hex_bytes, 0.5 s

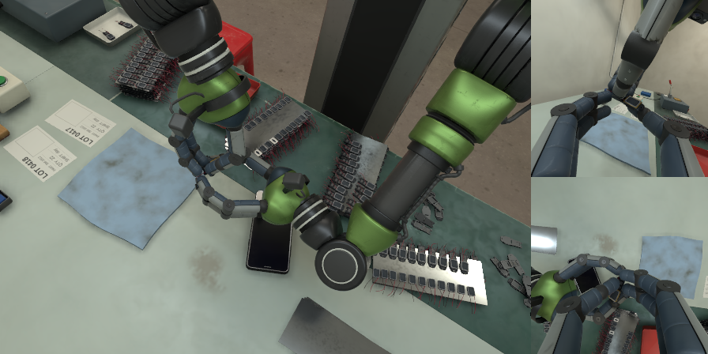R -48 438 299, -12 97 -23, -93 -3 36, 1, tips 0 -8 143, 12 9 144, -12 10 145. L -43 464 301, -97 -14 19, 21 -12 97, 21, tips 0 19 146, 12 -19 147, -12 -19 147. Camera 621, 7 84 54, 100 -9 0

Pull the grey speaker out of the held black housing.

800800800800800800E128007C380B800830809800834806800800800800800800D548008017F3800800800800800800
